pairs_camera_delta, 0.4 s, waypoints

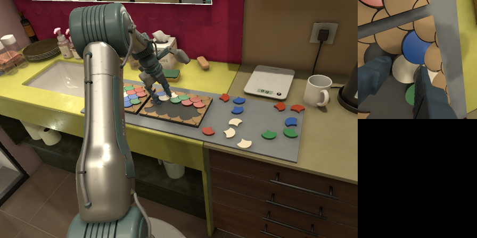R -48 -103 1078, 34 60 73, 78 -61 14, 40. Base. Camera 1500, -12 -74 -67

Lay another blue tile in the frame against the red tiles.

position x=+2 y=-3 z=-3 rotation rx=-0.4 ry=-0.1 rz=-0.3 | base forward=+0 left=+0 turn_left=+0.0
